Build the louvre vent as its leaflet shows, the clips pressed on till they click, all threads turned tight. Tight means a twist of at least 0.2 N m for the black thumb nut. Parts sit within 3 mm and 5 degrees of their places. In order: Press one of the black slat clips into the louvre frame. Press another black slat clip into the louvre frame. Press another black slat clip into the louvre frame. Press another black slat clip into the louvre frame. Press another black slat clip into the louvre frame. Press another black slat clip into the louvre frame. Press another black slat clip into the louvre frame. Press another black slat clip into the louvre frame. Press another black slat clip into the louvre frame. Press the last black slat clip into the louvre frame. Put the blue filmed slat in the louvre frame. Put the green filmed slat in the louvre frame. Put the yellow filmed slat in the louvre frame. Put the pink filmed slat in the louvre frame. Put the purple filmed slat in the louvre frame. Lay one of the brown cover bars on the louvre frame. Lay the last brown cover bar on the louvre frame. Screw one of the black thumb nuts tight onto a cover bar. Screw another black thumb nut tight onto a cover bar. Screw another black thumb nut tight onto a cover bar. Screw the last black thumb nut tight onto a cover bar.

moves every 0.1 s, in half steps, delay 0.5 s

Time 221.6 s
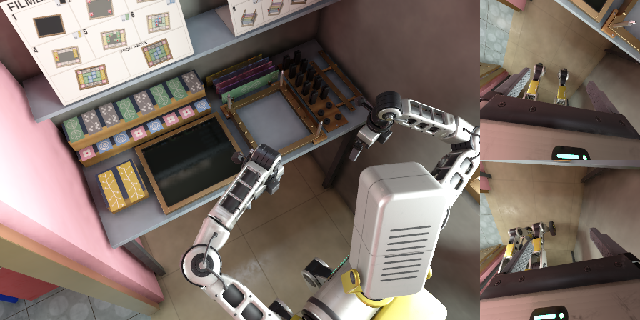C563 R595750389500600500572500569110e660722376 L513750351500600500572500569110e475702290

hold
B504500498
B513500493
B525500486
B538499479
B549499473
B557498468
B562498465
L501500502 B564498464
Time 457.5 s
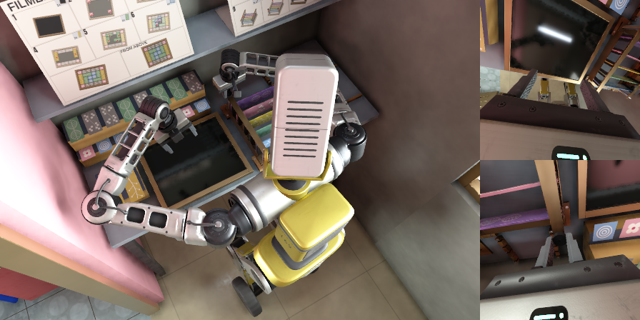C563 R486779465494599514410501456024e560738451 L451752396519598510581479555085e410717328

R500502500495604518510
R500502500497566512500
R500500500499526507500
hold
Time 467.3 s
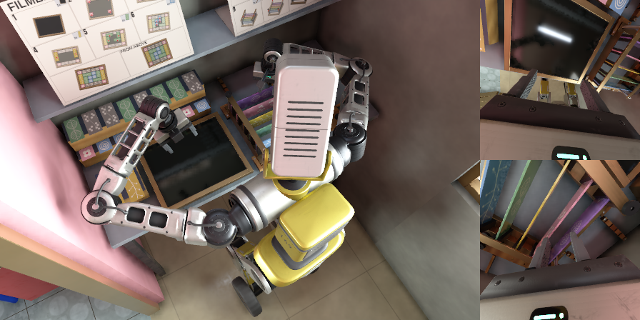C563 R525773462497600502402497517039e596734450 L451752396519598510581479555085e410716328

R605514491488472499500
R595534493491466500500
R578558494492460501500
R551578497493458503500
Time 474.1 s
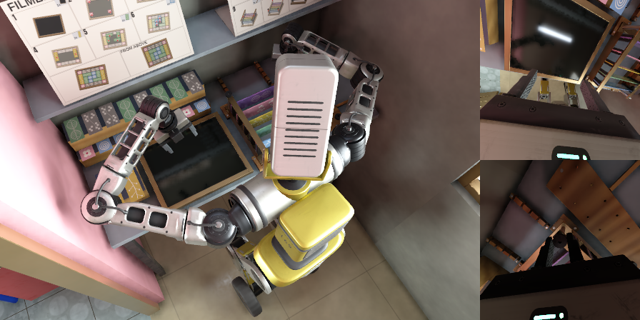C563 R539779494495599514598508479026e602736447 L451752396519598510581479555085e410715328

R499500498493612518500
R499500498492612517500
R499500498492612517500
R499500498491612515500
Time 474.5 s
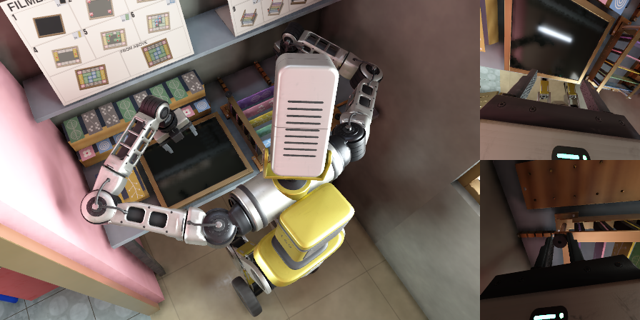C563 R539780494494599513549514414027e602737447 L451752396519598510581479555085e410715328

R499500498490612517500
R499500498490612517500
R497500499492612517500
R497502499492612517500
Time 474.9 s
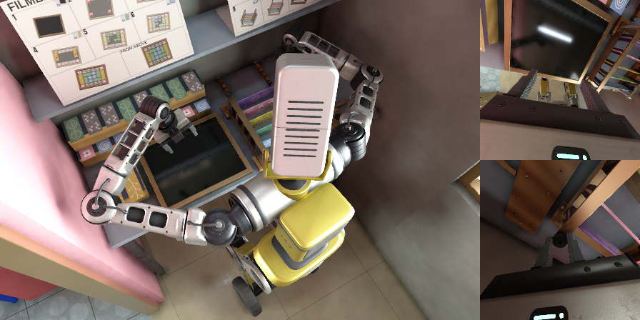C563 R539780494493599514479512403026e602739447 L451752396519598510581479555085e410715328

R497502499491612519500
R497502499492612521500
R497500499493612518500
R497500499493612518500
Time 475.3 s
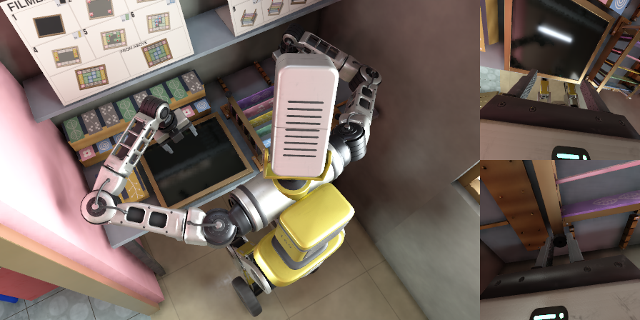C563 R539780494493599514414501450026e602740447 L451752396519598510581479555085e410715328

R498500501493612518500
R498500501495612518500
R500500500494604516510
R500500500495566509500
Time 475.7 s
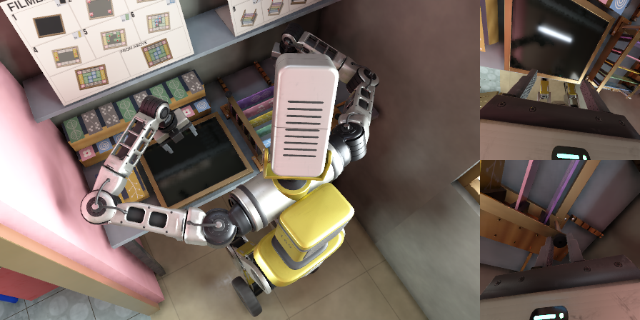C563 R539780493494599513409489539026e600742447 L451752396519598510581479555085e410715328

R500500500497526503500
hold
hold
hold
